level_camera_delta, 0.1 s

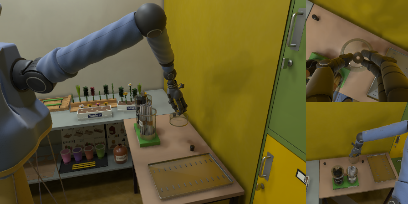R 150 616 1292, 23 96 16, 59 0 -81, 19, tips 0 -21 176, 15 20 177, -15 21 178. Base. Camera 1603, -1 39 92, 100 2 0

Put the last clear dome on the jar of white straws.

R479445501499497501485t500522491i500485494m500483494 B500500500
